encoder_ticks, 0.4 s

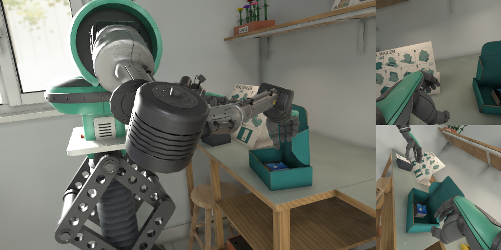R joints -1 66 -12 122 79 -37 -21, 432 -199 177, 22 22 -95, 65 69 31, 20, tips 15 29 124, 21 64 125, 4 64 125, -13 65 122, -27 67 110. L joints 2 49 -14 128 25 -56 63, 469 191 180, 24 -40 -88, -96 -24 -16, 62, tips 15 -8 124, 21 -86 125, 4 -85 125, -12 -85 121, -28 -88 109. Torso joints 324. Base. Camera -34 -827 422, 30 93 -23, 94 -33 -9
2042,2803,1912,3440,2945,1627,1810,20,15,29,124,21,64,125,4,64,125,-13,65,122,-27,67,110,2070,2610,1884,3503,2335,1406,2769,62,15,-8,124,21,-86,125,4,-85,125,-12,-85,121,-28,-88,109,324,0,0,2048

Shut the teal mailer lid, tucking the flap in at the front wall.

2022,2716,1922,3342,3176,1623,1478,20,15,29,124,21,64,126,4,64,125,-13,65,122,-27,67,110,2096,2462,1754,3544,2007,1411,2788,57,15,-14,124,21,-83,125,4,-83,125,-12,-83,121,-28,-85,109,324,0,0,2048
